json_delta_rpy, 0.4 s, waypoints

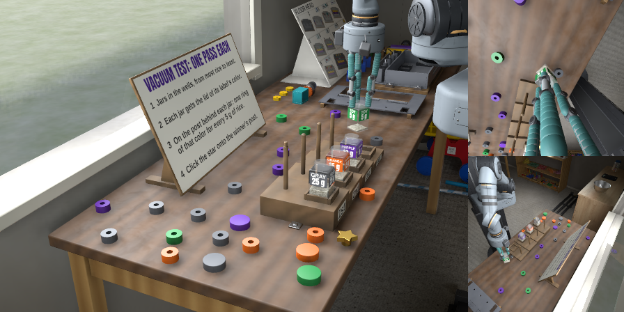R 471 -119 116, 1 0 -100, -25 -97 0, 32. Base. Camera -234 1090 590, 63 -65 -42, -73 -68 -4

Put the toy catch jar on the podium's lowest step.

{"arm": {"position": {"x": -34.7, "y": 46.7, "z": 8.5}, "rotation": {"roll": 0.4, "pitch": 0.5, "yaw": 16.0}, "grip": 0.21}, "base": {"forward": 0.0, "left": -0.1, "turn_left": 0.0}}
